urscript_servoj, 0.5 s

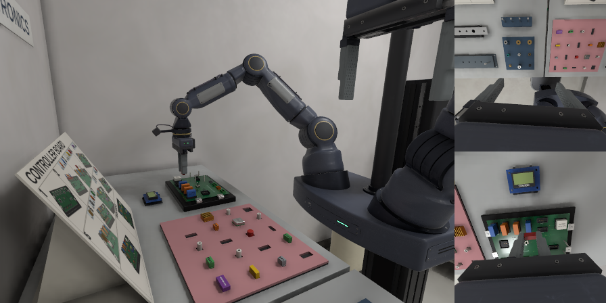R joints 17 37 7 78 -27 64 -5, 537 -347 92, 0 0 -100, 10 -100 0, 24. L joints -11 4 -4 81 -20 98 4, 392 289 358, 0 0 -100, 0 -100 0, 110. Torso joints 530. Base. Camera 686 510 347, -35 -91 -21, -94 35 1
servoj([0.2974, 0.6503, 0.1266, 1.3571, -0.4674, 1.1132, -0.0934]) # right
rq_move(200) # right
servoj([-0.1871, 0.0640, -0.0701, 1.4079, -0.3457, 1.7036, 0.0766]) # left
rq_move(0) # left
set_torso([0.530])
set_base([0.000, 0.000, 0.0000])

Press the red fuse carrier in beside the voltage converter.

servoj([0.3577, 0.7592, 0.1089, 1.2514, -0.4694, 1.0767, -0.1676]) # right
rq_move(252) # right
